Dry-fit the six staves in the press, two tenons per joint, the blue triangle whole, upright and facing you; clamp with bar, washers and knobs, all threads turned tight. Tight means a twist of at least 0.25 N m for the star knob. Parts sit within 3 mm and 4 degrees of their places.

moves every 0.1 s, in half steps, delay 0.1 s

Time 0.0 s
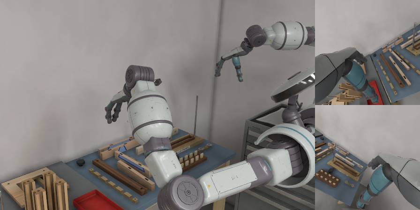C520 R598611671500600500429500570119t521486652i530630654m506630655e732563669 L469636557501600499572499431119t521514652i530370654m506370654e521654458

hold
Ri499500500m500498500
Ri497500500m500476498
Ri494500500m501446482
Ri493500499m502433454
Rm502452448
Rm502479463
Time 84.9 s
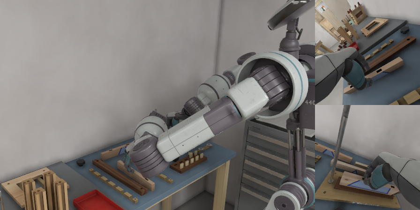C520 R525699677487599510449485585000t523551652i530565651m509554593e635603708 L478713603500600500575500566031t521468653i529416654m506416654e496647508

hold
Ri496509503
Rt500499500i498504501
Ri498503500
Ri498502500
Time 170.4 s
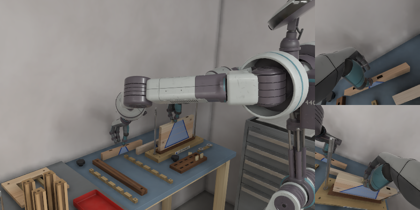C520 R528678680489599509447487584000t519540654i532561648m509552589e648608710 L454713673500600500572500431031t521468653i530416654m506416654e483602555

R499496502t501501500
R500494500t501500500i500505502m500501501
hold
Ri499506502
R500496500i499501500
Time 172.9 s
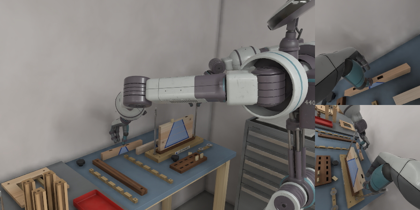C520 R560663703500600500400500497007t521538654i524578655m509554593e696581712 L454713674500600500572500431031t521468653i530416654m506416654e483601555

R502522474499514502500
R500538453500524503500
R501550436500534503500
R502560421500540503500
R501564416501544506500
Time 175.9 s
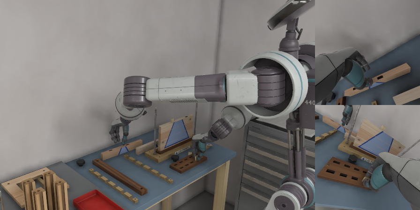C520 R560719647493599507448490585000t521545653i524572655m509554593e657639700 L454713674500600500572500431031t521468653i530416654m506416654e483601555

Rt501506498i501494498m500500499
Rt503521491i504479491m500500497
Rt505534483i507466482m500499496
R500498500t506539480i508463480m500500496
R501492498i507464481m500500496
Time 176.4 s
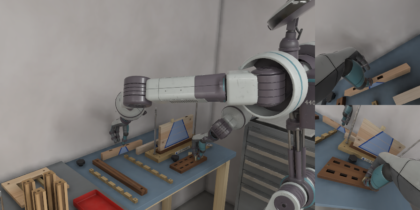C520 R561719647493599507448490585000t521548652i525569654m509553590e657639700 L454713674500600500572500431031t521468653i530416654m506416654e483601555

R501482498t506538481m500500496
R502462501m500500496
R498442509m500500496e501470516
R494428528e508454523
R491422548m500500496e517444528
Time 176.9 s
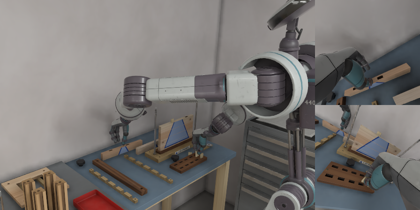C520 R560709648492599507448490585000t521548652i525569654m509554583e658636702 L454713674500600500572500431031t521468653i530416654m506416654e483601555

R488424566e528440529
R485426576e534438528
R485426584m500501498e538436526
R485426584e539438522
R483428582e537440518
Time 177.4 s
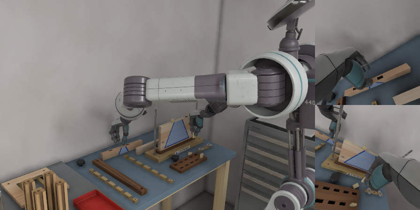C520 R557690666493599507448490585000t521548652i525569654m509554579e665620709 L454713674500600500572500431031t521468653i530416654m506416654e483601555

R483428582e535442516
R484434588e535448514
R484444588e533456510
R483458590e528466506
R482474587500500503500e525474504
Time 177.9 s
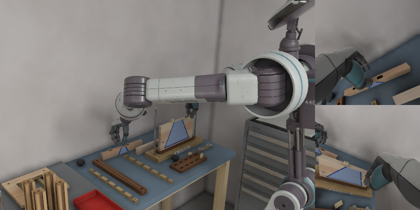C520 R552673689493600507448490585000t521548652i525569654m509555579e674606712 L454713674500600500572500431031t521468653i530416654m506416654e483601555

R488492569
R492496547
R496500522
hold
hold
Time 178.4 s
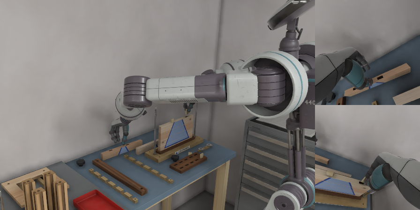C520 R550671702492599507448490585000t521548652i525569654m509555579e678602713 L454713674500600500572500431031t521468653i530416654m506416654e483601555

Rt507537482m500501500
R500500500
hold
R498506499503500502500
R498516496507500508500
R499520494507498508500
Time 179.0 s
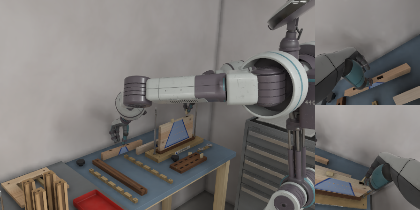C520 R550672702491599509448488585000t521548652i525569654m509556579e678603713 L454713674500600500572500431031t521468653i530416654m506416654e483601555

hold
hold
hold
hold
hold
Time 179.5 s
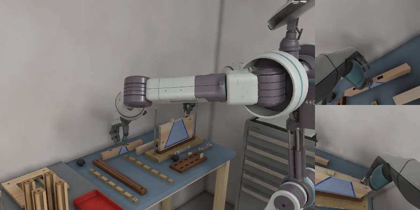C520 R549674702488599511448485584000t521548652i525569654m509556579e678605712 L454713674500600500572500431031t521468653i530416654m506416654e483601555

R500502500500502503500
R501504498
R501508498
R500508500
R500510500t508537482
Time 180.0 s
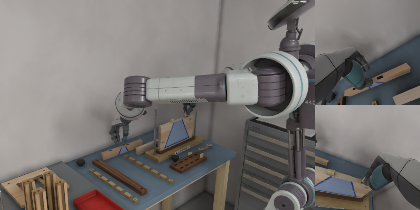C520 R549675701487599511449484584000t521548652i525569654m509556579e679606712 L454713674500600500572500431031t521468653i530416654m506416654e483601555

R500510500
R500510500
R500512500
hold
hold
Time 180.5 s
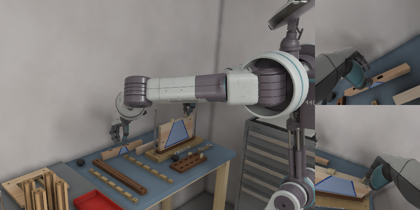C520 R550676701487598511449483584000t521549652i525569654m509556579e679607712 L454713673500600500572500431031t521468653i530416654m506416654e483601555

hold
R500510500
hold
R499508502498496499500
R498508503500494500500
R497508500500502500500
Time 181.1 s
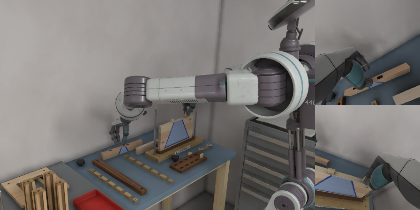C520 R549676701487599511448484584000t521549652i525570654m509556579e679607712 L454713673500600500572500431031t521468653i530416654m506416654e483601555

R500508497500512500500e479502502
R501506496498512499500e482500501
R502506497
R503504502501492498500
R502506504501484498500
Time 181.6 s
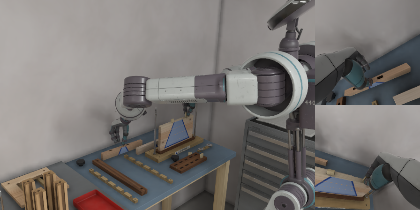C520 R549676701487599511452484586000t520549652i525570654m509556579e677607712 L453713674500600500572500431031t521468653i530416654m506416654e483601555

R499506504500488500500
R498506503
R499506502500504500500t509536482
R501508498498508499500
R501510498
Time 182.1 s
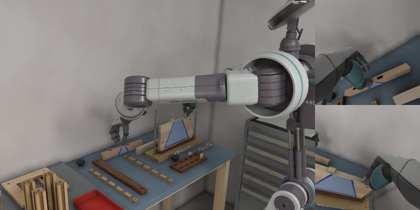C520 R549676702487598511447483583000t521549652i525570654m509556579e679606712 L454713674500600500572500431031t521468653i530416654m506416654e483601555

R500512500
hold
hold
hold
R500508500t507528488i505471487
R500506500t502510497i501490497
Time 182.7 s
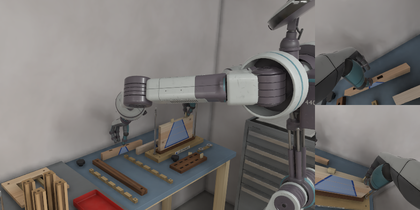C520 R550677701487599511449484584000t521549652i525570654m509556579e679607712 L454713673500600500572500431031t521468653i530416654m506416654e483601555

R500504500t500499500i500500499
R499500502i500500499
R499490502i500500499
R500480500t501500500i500501500
R500472500t501498499i500502500
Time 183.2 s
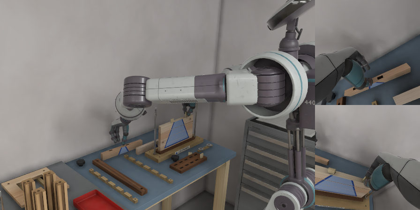C520 R549675701487599511449484584000t520547652i524572654m509556579e678607712 L453713674500600500572500431031t521468653i530416654m506416654e483601555

R501472498t501496499i500503500e500482503
R500482500t500496500
R500494500t500496501m500498504
Rt500497501m500499504
Ri499501501m500499507
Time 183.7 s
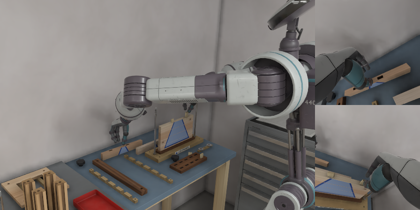C520 R550671701487599511449484584003t521542652i524575654m509555581e679604713 L454713674500600500572500431031t521468653i530416654m506416654e483601555

Rt502509500i504496500m500500508
Rt503516497i505481493
Ri505482493
hold
Ri500492496
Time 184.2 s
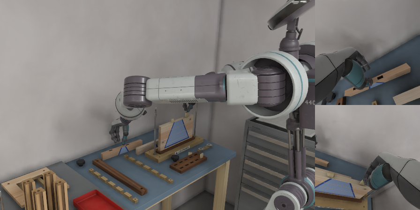C520 R550671701487599511449484584000t523551652i530565651m509554590e679604713 L454713674500600500572500431031t521468653i530416654m506416654e483601555

hold
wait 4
R505508504
R508516506
R506524505
R502524501
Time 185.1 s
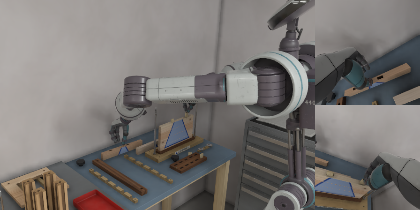C520 R550672702487599511448484584000t523551652i530565651m509554590e680604712 L453713674500600500572500431031t521468653i530416654m506416654e483601555

R500528500i500490495
R500536500i499483492
R502540501t502509498i499479490
R502544501t502512497i499479489
Ri501478487
